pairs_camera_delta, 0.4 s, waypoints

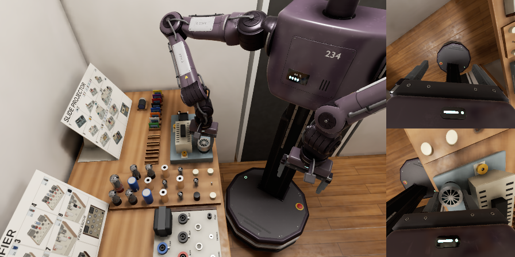R 47 65 1014, 4 69 73, -98 -13 18, 56. L 338 167 741, 5 69 73, -85 -35 39, 110. Base. Camera 864, -4 -69 -73

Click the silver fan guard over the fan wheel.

R: position x=+0 y=+2 z=+2 grip=-11 | L: position x=+0 y=+0 z=+0 | base forward=+0 left=+0 turn_left=+0.0
